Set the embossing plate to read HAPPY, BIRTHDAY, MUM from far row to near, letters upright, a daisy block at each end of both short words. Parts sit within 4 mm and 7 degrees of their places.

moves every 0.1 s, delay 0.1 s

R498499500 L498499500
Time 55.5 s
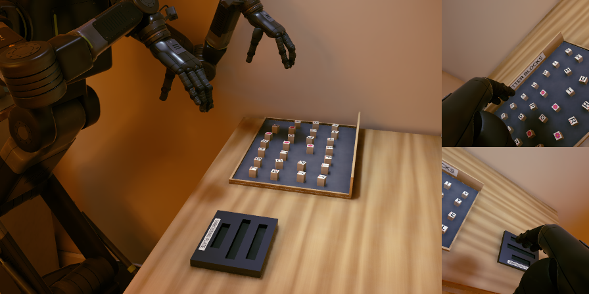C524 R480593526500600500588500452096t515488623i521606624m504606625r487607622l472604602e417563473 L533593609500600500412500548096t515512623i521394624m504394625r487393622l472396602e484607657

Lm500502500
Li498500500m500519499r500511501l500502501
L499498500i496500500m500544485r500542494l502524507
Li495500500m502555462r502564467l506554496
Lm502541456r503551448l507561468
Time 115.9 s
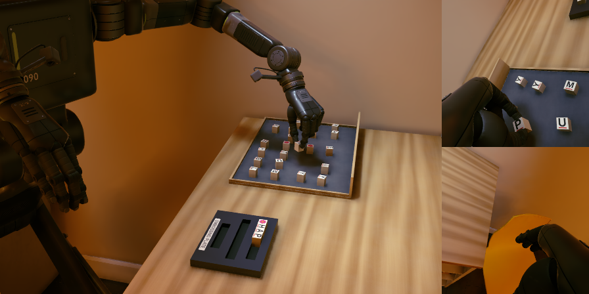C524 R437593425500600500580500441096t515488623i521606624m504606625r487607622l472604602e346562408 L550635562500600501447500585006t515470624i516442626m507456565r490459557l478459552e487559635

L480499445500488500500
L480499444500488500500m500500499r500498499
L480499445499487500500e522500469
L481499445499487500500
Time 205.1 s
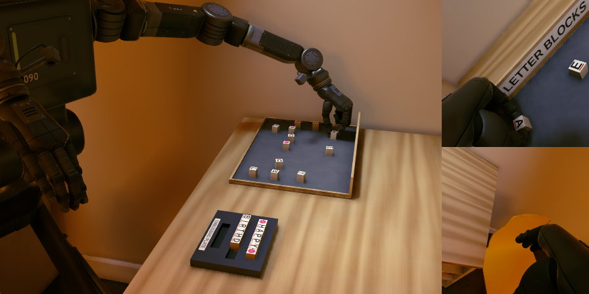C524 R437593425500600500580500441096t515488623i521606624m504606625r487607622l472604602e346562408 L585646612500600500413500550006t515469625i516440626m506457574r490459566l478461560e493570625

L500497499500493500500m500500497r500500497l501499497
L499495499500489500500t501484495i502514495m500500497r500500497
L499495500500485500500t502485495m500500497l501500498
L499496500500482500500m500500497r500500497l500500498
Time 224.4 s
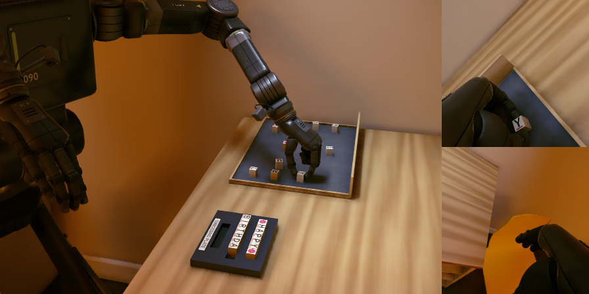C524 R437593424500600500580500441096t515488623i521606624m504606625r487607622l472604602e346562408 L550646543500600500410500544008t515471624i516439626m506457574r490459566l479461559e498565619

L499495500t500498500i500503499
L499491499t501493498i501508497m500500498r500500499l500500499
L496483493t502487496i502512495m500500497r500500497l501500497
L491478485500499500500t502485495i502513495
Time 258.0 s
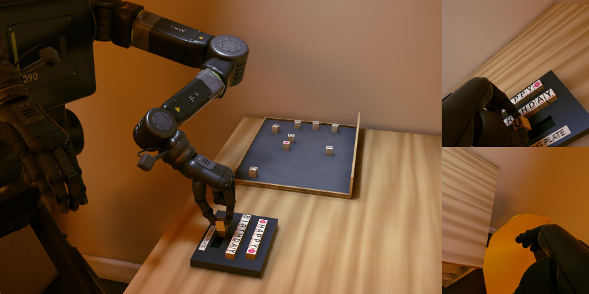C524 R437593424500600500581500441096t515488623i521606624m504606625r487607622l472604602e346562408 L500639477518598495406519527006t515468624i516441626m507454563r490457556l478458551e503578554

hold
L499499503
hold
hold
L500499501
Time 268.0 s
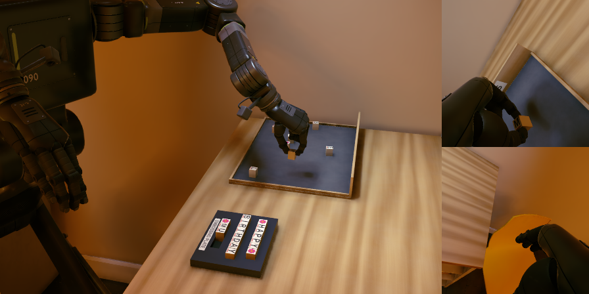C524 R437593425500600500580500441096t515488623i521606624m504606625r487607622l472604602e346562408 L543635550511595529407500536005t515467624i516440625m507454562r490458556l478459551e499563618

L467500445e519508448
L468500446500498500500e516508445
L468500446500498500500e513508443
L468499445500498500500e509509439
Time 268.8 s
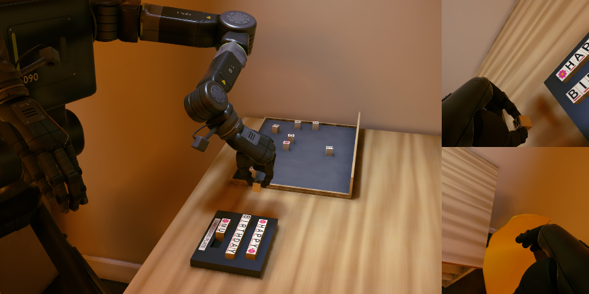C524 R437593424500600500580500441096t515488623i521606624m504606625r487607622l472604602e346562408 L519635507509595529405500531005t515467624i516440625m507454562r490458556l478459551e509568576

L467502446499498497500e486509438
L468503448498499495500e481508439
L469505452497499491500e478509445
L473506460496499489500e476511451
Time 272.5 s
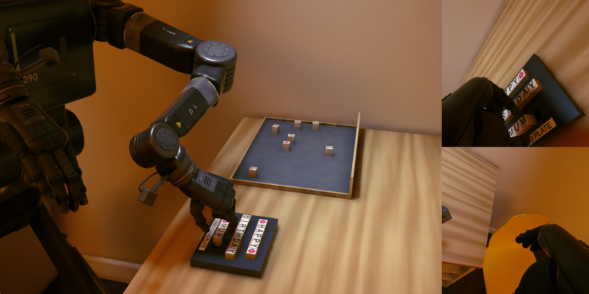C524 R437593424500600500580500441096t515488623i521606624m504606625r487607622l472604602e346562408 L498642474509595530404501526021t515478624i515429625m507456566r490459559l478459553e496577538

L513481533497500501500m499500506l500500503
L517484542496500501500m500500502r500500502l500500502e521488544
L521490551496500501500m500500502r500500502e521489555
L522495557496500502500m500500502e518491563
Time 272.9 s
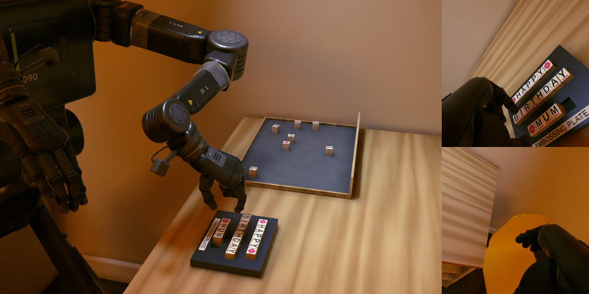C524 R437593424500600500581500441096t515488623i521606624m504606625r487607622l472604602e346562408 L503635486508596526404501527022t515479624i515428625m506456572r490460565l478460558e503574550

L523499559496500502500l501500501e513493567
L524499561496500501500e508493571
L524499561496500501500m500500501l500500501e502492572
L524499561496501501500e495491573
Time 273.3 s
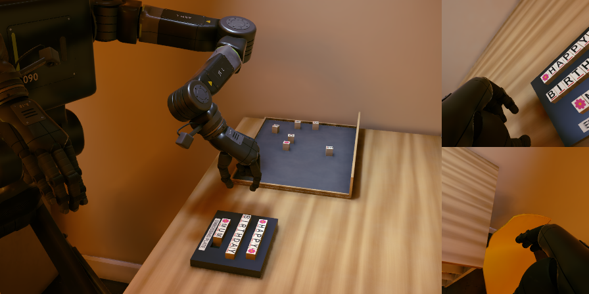C524 R437593424500600500580500441096t515488623i521606624m504606625r487607622l472604602e346562408 L512635508506598521404501527022t515479624i515428625m506456573r490460566l479461559e508570576

L524499561496501502500e488491573
L524499561496500501500e482490571
L523500561496500501500e476490570
L524499560496500501500e471488565
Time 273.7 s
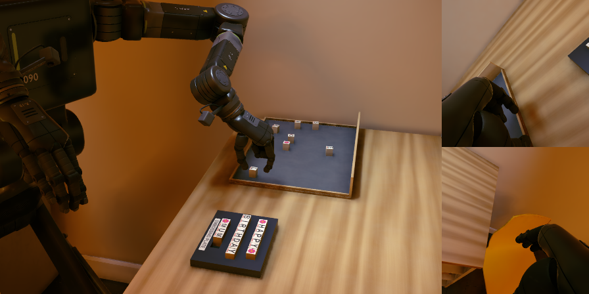C524 R437593424500600500580500441096t515488623i521606624m504606625r487607622l472604602e346562408 L521635531505599515404500527022t515479624i515428625m506456574r490460566l478461559e505567604

L524499560497500502500
L524499559496500501500
L524499560496500501500
L523499559496500501500
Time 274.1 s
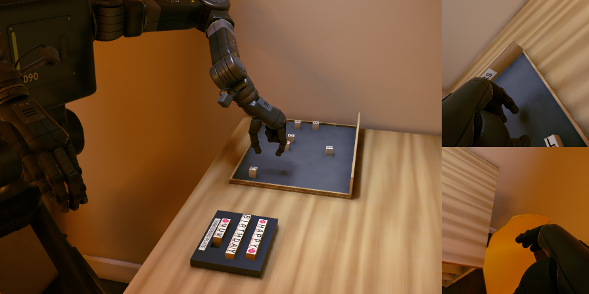C524 R437593424500600500580500441096t515488623i521606624m504606625r487607622l472604602e346562408 L531635554503599510404500528022t515479624i515428625m506456574r490460566l478461559e492562628

L523499559496500501500
L524500558496500501500
L523504556496500501500
L521509551496501501500
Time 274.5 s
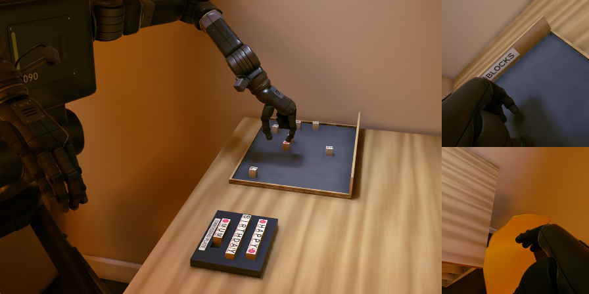C524 R437593425500600500580500441096t515488623i521606624m504606625r487607622l472604602e346562408 L540635577501600505404500528022t515479624i515428625m506456574r490460566l478461559e478558643

L516510541496501501500
L513507530e491500508
L507503516498500500500
hold
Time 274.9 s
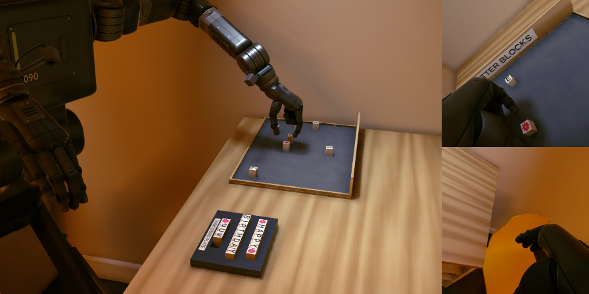C524 R437593425500600500580500441096t515488623i521606624m504606625r487607622l472604602e346562408 L546639592500600500404500529022t515479624i515428625m506456574r490460566l478461559e471556647

hold
hold
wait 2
L500500497
hold
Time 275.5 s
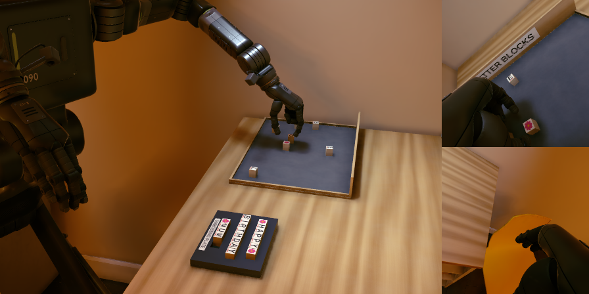C524 R437592425500600500580500441096t515488623i521606624m504606625r487607622l472604602e346562408 L546639592500600500404500529022t515479624i515428625m506456574r490460566l478461559e471557648

hold
hold
L500508499t500496500i500504500
L500517499501501500500t500495500i500505500
L500520499i500505500
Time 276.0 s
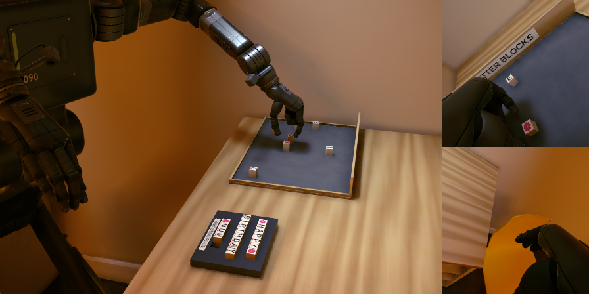C524 R437592425500600500580500441096t515488623i521606624m504606625r487607622l472604602e346562408 L546640592500600500404500529021t515478624i515428625m506456574r490460566l478461559e471557647

L500515499t500496500i500505500
L500508499t500496500i500505500
Li500505500
Lt499496500i500505500
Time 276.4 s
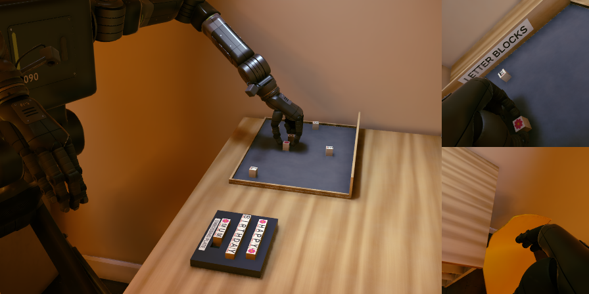C524 R437593425500600500580500441096t515488623i521606624m504606625r487607622l472604602e346562408 L546646591500600500405500530012t515472624i515435626m506456574r490460566l478461559e474558646

L500499500t500496500i501505500
Lt500496500i501505500
Lt500498499i500503499
L500495499t501493498i501508497m500500498r500500498l501500499
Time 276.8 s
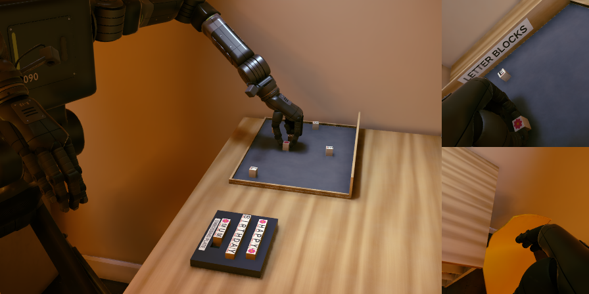C524 R437592425500600500580500441096t515488623i521606624m504606625r487607622l472604602e346562408 L546646592500600500405500530007t515469625i516439626m506456574r490460566l478461559e474558646

L499491498t501487496i502513495m500500497r500500497l501500497
L496483491t501485495i502513495
L493478483i502513496m500500497r500500497
L489476471m500500497r500500497l501500498
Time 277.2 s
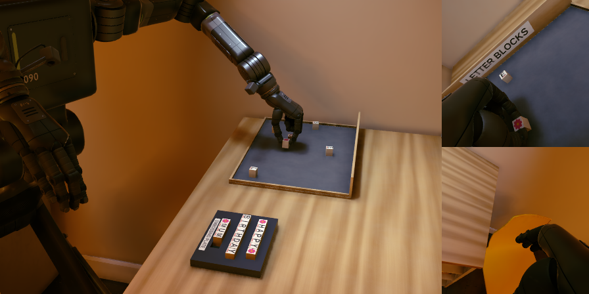C524 R437593425500600500580500441096t515488623i521606624m504606625r487607622l472604602e346562408 L546644591500600500404500530005t515469624i516441625m506456572r490460563l479461557e473557646

L485478461m500500497l501499498
L481485451t502487496m500500497r500500497l500500498
L479492447m500500497l500500498
L478498444i503514495m500500497r500499497l500500498
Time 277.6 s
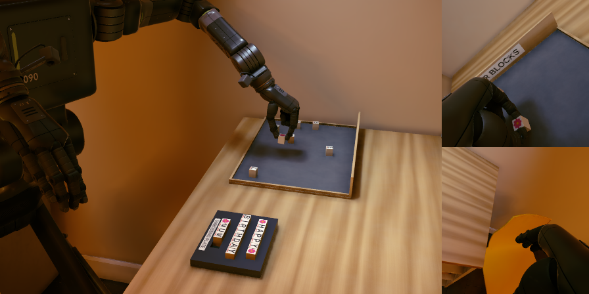C524 R436592425500600500580500441096t515488623i521606624m504606625r487607622l472604602e346562408 L541636577500600500404500530005t515468624i516440626m507456568r490460560l479460555e475558645

L478499444500499501500
L478500443i502514495m500500497r500499498l500499498e533509468
L478499443e534507463
L478499444m500499498r499499499
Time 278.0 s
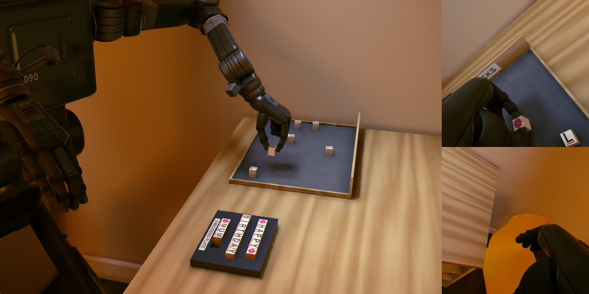C524 R437593425500600500580500441096t515488623i521606624m504606625r487607622l472604602e346562408 L532635556499600500404499529005t515468624i517440626m507456565r490459558l479460552e487561635

L477499445
L477500445
L478499445r500499499l500499499
L478499444e524508443
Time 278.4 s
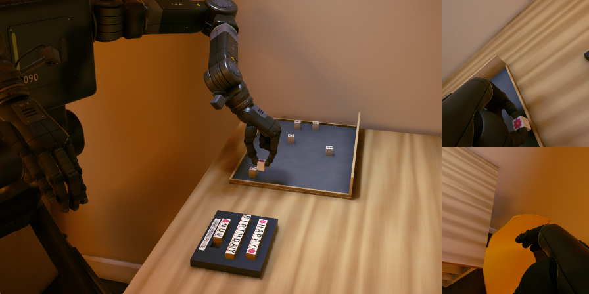C524 R437593424500600500580500441096t515488623i521606624m504606625r487607622l472604602e346562408 L524635534500600500404499529005t515468624i516440625m507455563r490458557l478459551e499565618

L478499444e520507441
L478499444500499499500e516507439
L477500445
L477499445
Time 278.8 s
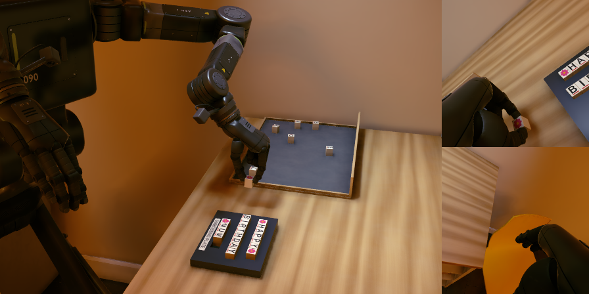C524 R437593424500600500580500441096t515488623i521606624m504606625r487607622l472604602e346562408 L515635512500600501404500528005t515468624i516440625m507455563r490457556l478458550e507568595

L477499446
L478500446499500499500e497507440
L478502446498500497500e492507440
L478504450497500493500e488508443
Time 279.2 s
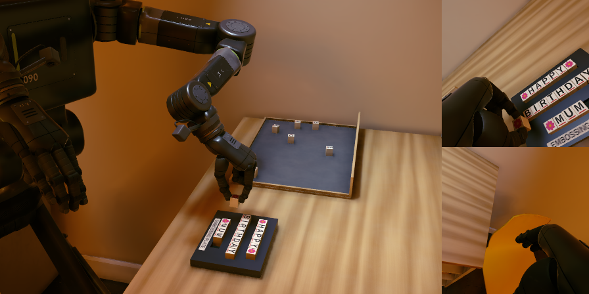C524 R437593424500600500580500441096t515488623i521606624m504606625r487607622l472604602e346562408 L506635491500600500404500528005t515468624i516440625m507455563r490457556l478458550e508572571

L479506454497500489500e484511446
L482507464496500488500e484511456
L486506474496500489500
L493503487497500493500
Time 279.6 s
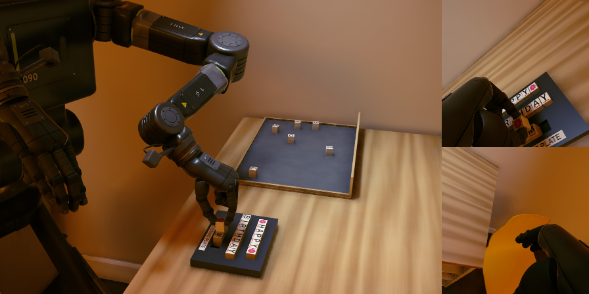C524 R437593424500600500580500441096t515488623i521606624m504606625r487607622l472604602e346562408 L499638472512599497405512527005t515468624i516440625m507455563r490457556l478458550e502576551

hold
hold
hold
hold
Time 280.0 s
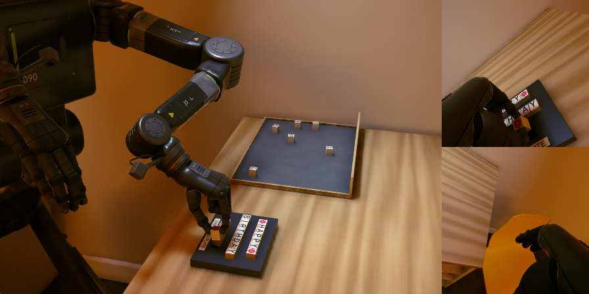C524 R437593424500600500580500441096t515488623i521606624m504606625r487607622l472604602e346562408 L497639468518598495406519527005t515468624i516440625m507455563r490457556l478458550e500577546

hold
hold
L500499503
L500499504
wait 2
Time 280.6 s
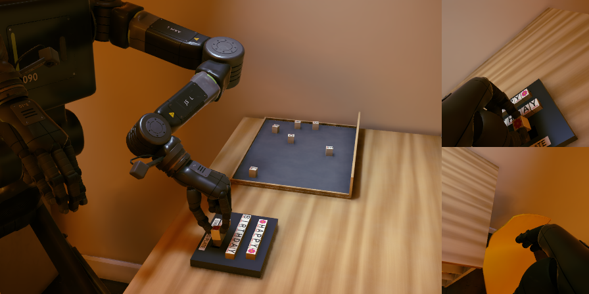C524 R437593424500600500580500441096t515488623i521606624m504606625r487607622l472604602e346562408 L498639469518598495406519527005t515468624i516440625m507455563r490457556l478458550e500577547

hold
L498505501500498497500
L497511501500497495500
L496513501
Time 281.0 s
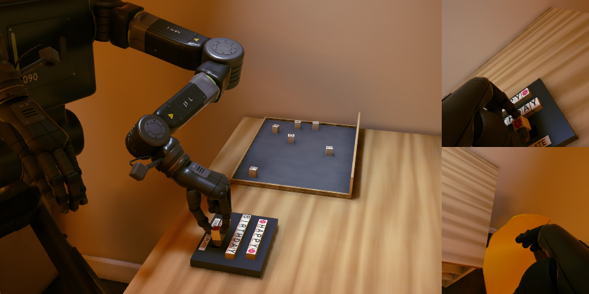C524 R437593424500600500580500441096t515488623i521606624m504606625r487607622l472604602e346562408 L497640469520598495406521526005t515468624i516440625m507455563r490457556l478458550e500578547

L498509501
L497504502
L497501502
L499500502500500502500
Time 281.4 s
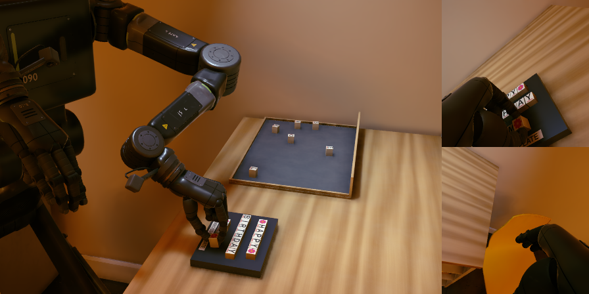C524 R437593424500600500580500441096t515488623i521606624m504606625r487607622l472604602e346562408 L496644469522597495406523524005t515468624i516440625m507455563r490457556l478458550e498581545

L501501501501500506500
L503503500502500510500
L504504500503500512500
L504504500503500511500
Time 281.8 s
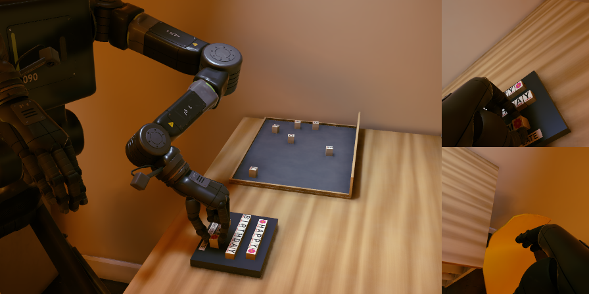C524 R437593424500600500581500441096t515488623i521606624m504606625r487607622l472604602e346562408 L497645469514599497404514525005t515468624i516440625m507455563r490457556l478458550e499581546

L503502500502500508500e502497501
L501501501501500504500
hold
hold
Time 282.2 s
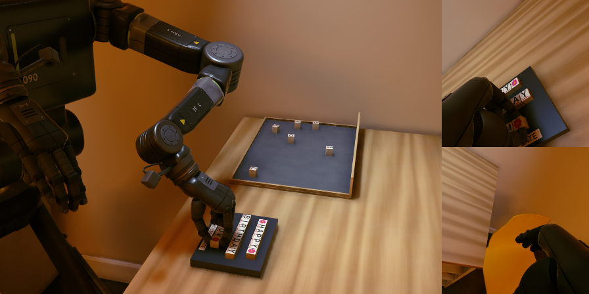C524 R436593424500600500580500441096t515488623i521606624m504606625r487607622l472604602e346562408 L497646469505600500403505525005t515468624i516440625m507455563r490457556l478458550e500580547

hold
L500501501500500500500t502491497i502511496
L500502501t501497499i501504499
Lt500501500i500499500
L499501502t500501500i500499500
L498499502t500502500i499498499
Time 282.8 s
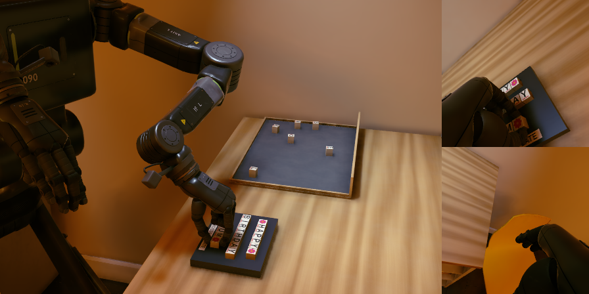C524 R436593424500600500580500441096t515488623i521606624m504606625r487607622l472604602e346562408 L497646469504600500403504525006t515468623i516439626m507455563r490457556l478458550e500580547

L498496502t500503500
L498489502t500507501i499493500m500500502r500501502l500501501
L500482503t500512501i500488500m500499504r500503503l501503503
L503477508500500500500t500516500i500484500m500501505r500502506l500501504
